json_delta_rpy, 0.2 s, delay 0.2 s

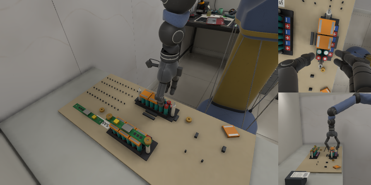R 727 -431 112, -1 0 -100, -100 4 1, 60, tips 0 -42 177, 15 41 178, -15 41 178. Base. Camera 1147 -312 529, -64 -37 -67, -46 88 -5

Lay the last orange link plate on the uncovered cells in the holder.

{"arm": {"position": {"x": -1.2, "y": 43.3, "z": -7.7}, "rotation": {"roll": 0.3, "pitch": 0.0, "yaw": 5.2}, "grip": 0.40}}
